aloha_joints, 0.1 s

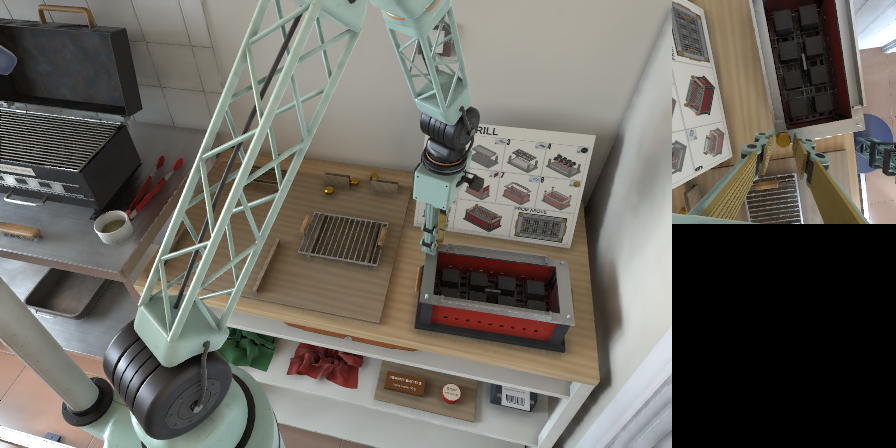R joints 22 35 119 0 26 75, 636 -244 143, 0 0 -100, -99 12 0, 36. Torso joints 153. Base. Camera -176 -402 1054, 61 32 -72, 41 -91 -5
[0.383, 0.614, 2.081, -0.001, 0.450, 1.312, 0.20, 0.153, 0.000, 0.000, 0.000]

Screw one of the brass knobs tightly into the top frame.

[0.382, 0.613, 2.082, -0.005, 0.449, 0.958, 0.20, 0.153, 0.000, 0.000, 0.000]
